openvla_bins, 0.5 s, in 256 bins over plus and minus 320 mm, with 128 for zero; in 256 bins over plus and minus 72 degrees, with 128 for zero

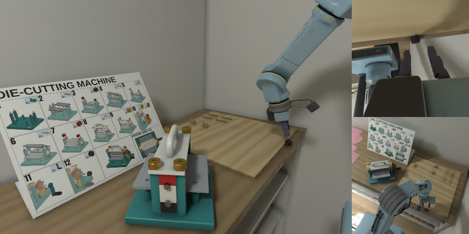R 383 51 691, 37 89 27, 46 -43 78, 33. Base. Camera 336, -3 -95 -32

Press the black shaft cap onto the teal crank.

131 135 130 128 127 129 116 128 128 128
